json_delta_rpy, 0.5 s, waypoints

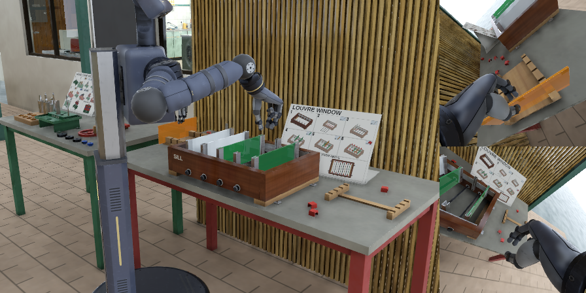R 340 -419 331, 0 0 -100, 96 30 0, 20, tips 16 29 124, 24 64 126, 6 65 125, -10 40 66, -21 39 59. L 314 658 113, 0 -1 -100, -48 88 -1, 17, tips 15 -31 125, 23 -62 125, 6 -63 126, -10 -40 66, -21 -39 60. Base. Camera -256 -1725 683, 31 91 -28, 95 -32 -1

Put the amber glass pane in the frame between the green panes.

{"right": {"position": {"x": -0.1, "y": -0.3, "z": -0.1}, "thumb": {"thumb_x": 0.1, "thumb_y": -0.4, "thumb_z": 0.3}, "index": {"index_x": 0.0, "index_y": 0.7, "index_z": -0.8}, "ring": {"ring_x": 0.0, "ring_y": 0.1, "ring_z": 0.2}, "little": {"little_x": 0.2, "little_y": 0.1, "little_z": -0.4}}, "left": {"position": {"x": 0.3, "y": 0.6, "z": -10.3}, "rotation": {"roll": 0.6, "pitch": 0.0, "yaw": 0.0}, "grip": 0.11, "thumb": {"thumb_x": 0.0, "thumb_y": -5.0, "thumb_z": 0.0}, "index": {"index_x": 0.0, "index_y": 3.0, "index_z": 1.0}, "middle": {"middle_x": 0.0, "middle_y": 5.0, "middle_z": 0.0}, "ring": {"ring_x": -0.1, "ring_y": 0.0, "ring_z": -0.4}, "little": {"little_x": 0.3, "little_y": 0.1, "little_z": 0.0}}, "base": {"forward": -0.2, "left": 0.0, "turn_left": -0.1}}
